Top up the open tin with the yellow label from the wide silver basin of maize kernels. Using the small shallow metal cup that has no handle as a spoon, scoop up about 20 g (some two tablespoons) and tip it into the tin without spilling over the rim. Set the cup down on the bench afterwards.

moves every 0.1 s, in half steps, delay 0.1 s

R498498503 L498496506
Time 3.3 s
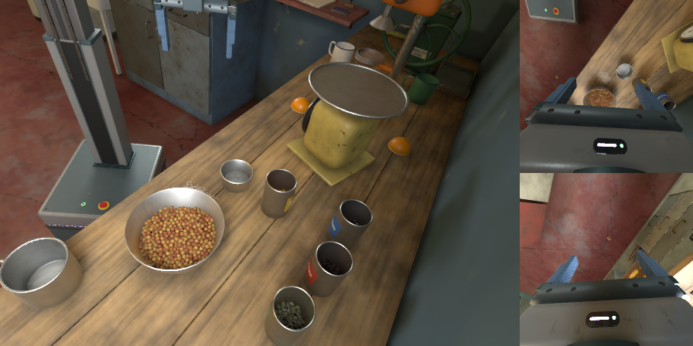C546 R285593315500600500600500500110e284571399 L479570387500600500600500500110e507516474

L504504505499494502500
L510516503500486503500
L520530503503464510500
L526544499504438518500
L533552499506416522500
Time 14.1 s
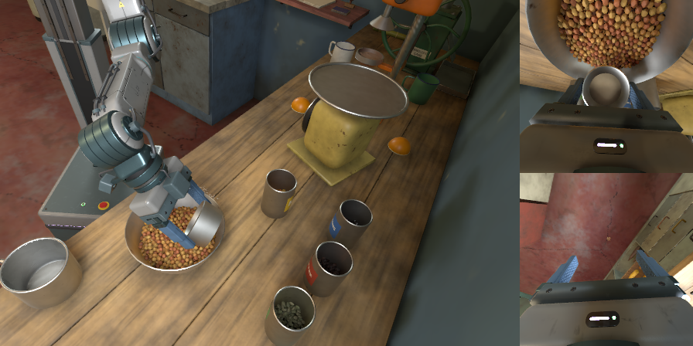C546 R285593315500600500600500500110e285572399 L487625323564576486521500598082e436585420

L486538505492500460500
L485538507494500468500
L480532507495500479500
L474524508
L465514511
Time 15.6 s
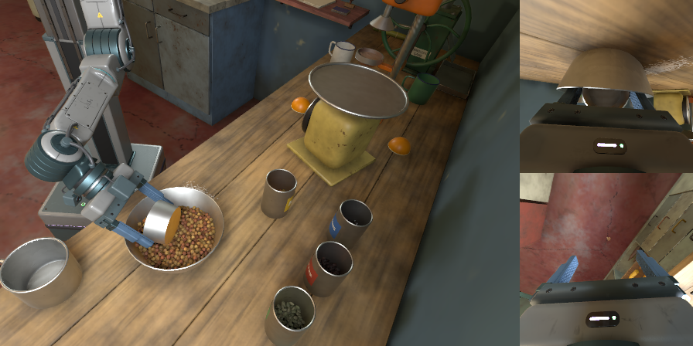C546 R285593315500600500600500500110e285571399 L466631327574565484521500598082e419594427

L499460502509500539500
L507460500510500544500
L511460498510500547500
L514466501510500547500
L514468498510500544500
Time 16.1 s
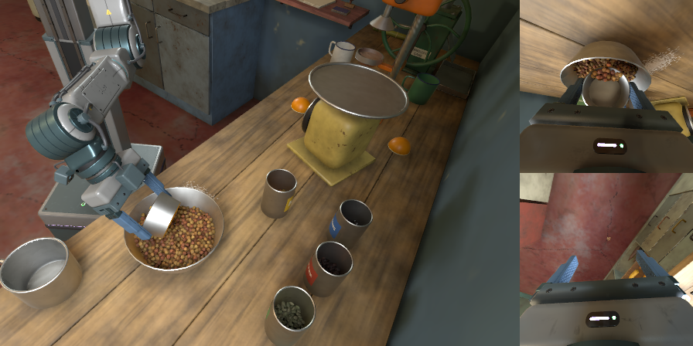C546 R285593315500600500600500500110e285572399 L467624327551585489521500598082e430589423

L514472498508500543500
L514472498506500542500
L514474501508500543500
L514474501509500542500
L516476499509500542500
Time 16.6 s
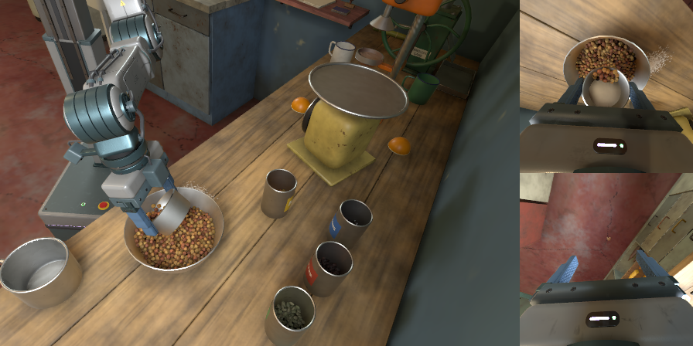C546 R285593315500600500600500500110e285572399 L471620326523597495521500598082e442580418

L518474499509500542500
L518474499509500542500
L518474499508500540500
L516476499507500535500
L510480500504500528500
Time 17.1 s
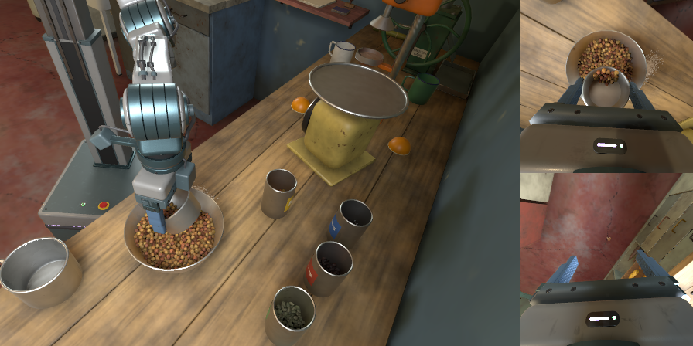C546 R285593315500600500600500500110e285572400 L475615326494600502521500598082e451568411

hold
hold
L498494503
hold
hold
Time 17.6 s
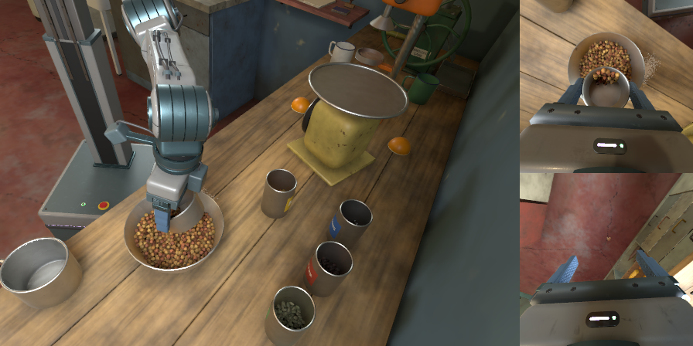C546 R285593315500600500600500500110e285572400 L475614325487599503521500598082e453565410

hold
hold
hold
L500496503
hold
hold
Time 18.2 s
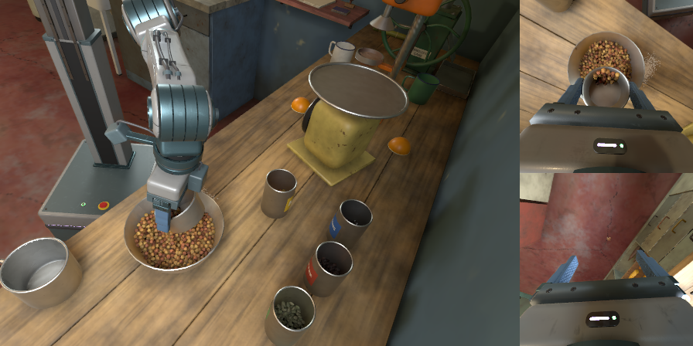C546 R285593315500600500600500500110e285572400 L476614325487599503521500598082e453565410

hold
L499498502498500493500
L502504501496500485500
L504510501495500474500
L509514502493500465500
L509518502491500458500
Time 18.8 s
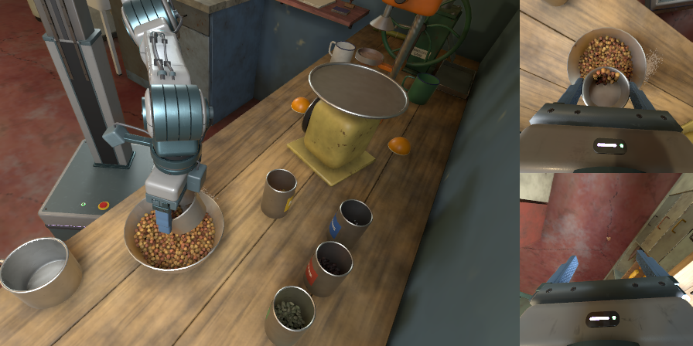C546 R285593315500600500600500500110e285572400 L477616325496600501521500598082e451569412

L510518500490500456500
L512518501490500453500
L513516499492500454500
L513516499492500454500
L511516498490500456500
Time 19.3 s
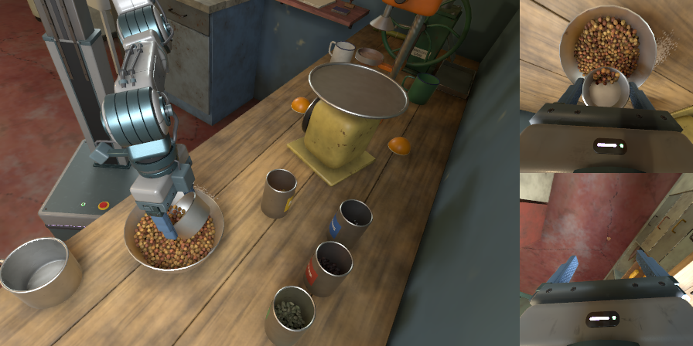C546 R285593315500600500600500500110e285572399 L480620325527596494521500598082e444578417

L510516500490500456500
L510516500489500455500
L512514501489500455500
L510516500489500455500
L506522502492500454500
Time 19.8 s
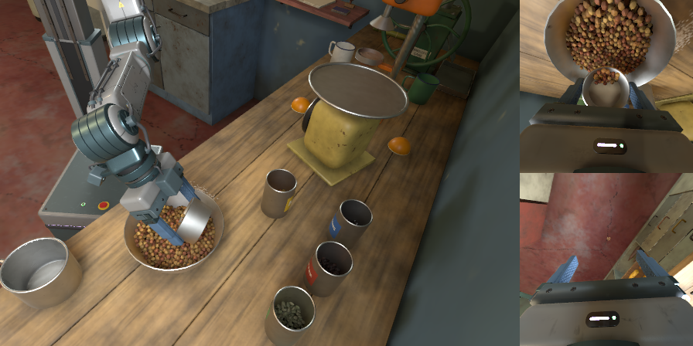C546 R285593315500600500600500500110e285572399 L482624324556582488521500598082e436585421

L496532502492500454500
L488538503492500460500
L481540506492502470500
L475530507494502481500
L470522510497500488500
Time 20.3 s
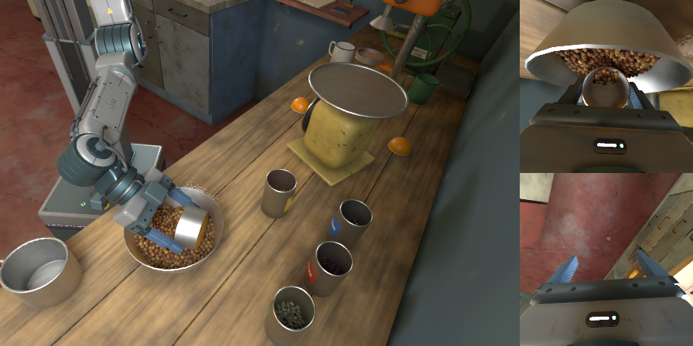C546 R285593315500600500600500500110e285571399 L481632324577562484521500598082e427590424

L462514512
L456508512
L452504512500500503500
L449500512501500506500
L453498513503500510500
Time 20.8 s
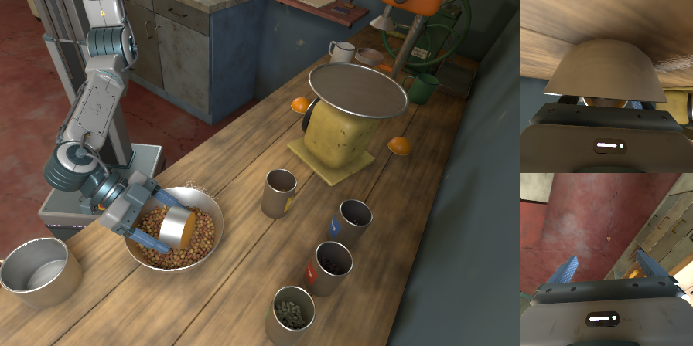C546 R285593315500600500600500500110e285571399 L473634326579559483521500598082e421593426

L456494512504500515500
L466490510507500525500
L474484508508500533500
L484480505509500542500
L493476502508500546500
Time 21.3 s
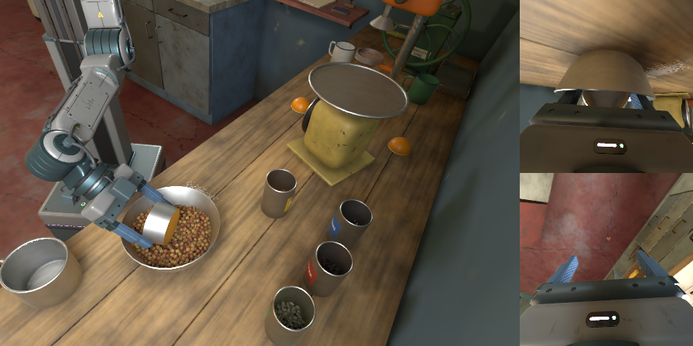C546 R285593315500600500600500500110e285571399 L466633328569570485521500598082e422593426

L499472502510500547500
L504468501510500547500
L509462502509500542500
L513456499507500538500
L518454499507500535500
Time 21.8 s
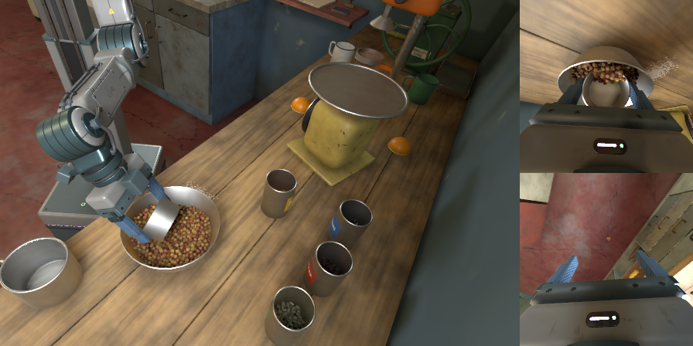C546 R285593315500600500600500500110e285572399 L466628327543590491521500598082e433587422

L522452497508500536500
L522458497507500538500
L522462497509500539500
L518470499508500540500
L518472499508500540500
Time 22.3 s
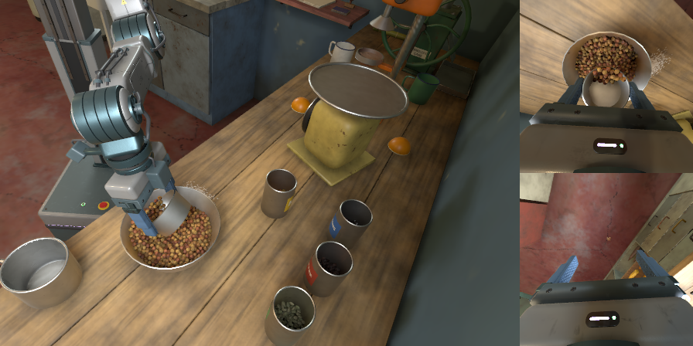C546 R285593315500600500600500500110e285572399 L471620326518598496521500598082e444578416

L517472500508500540500
L516472499507500538500
L513476499506500532500
L510482500505500526500
L504486501
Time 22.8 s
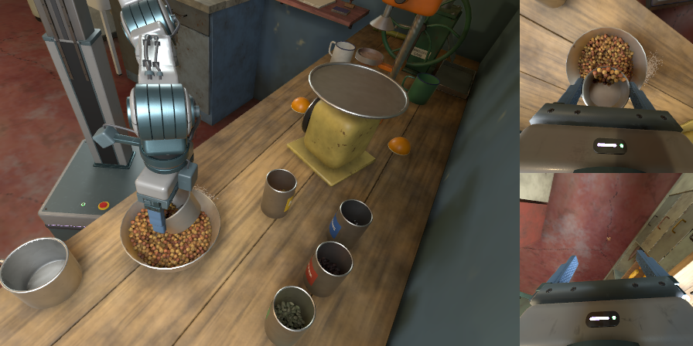C546 R285593315500600500600500500110e285572400 L475615326491600502521500598082e452567411

hold
L498494503
hold
hold
hold
